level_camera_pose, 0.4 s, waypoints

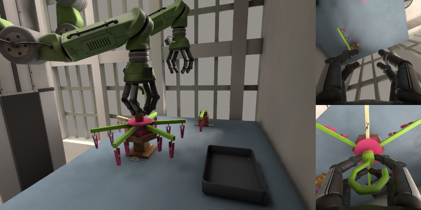R -55 137 543, 0 100 0, 76 1 65, 24, tips 19 -20 146, 18 20 146, -18 8 142, -18 -8 142. L 100 25 839, 0 100 0, -70 0 71, 45, tips 18 31 147, 18 -30 146, -18 -30 146, -18 30 146. Base. Camera 283, -1 21 98, 100 5 0
R486534386500600500576501565024t500500500i500500500m500500500r500500500 L525506460500600500430500571045t500500500i500500500m500500500r500500500 B500500500

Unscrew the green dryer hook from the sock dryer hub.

R488534390500600500491500600008t500512496i500484494m500496498r500504498
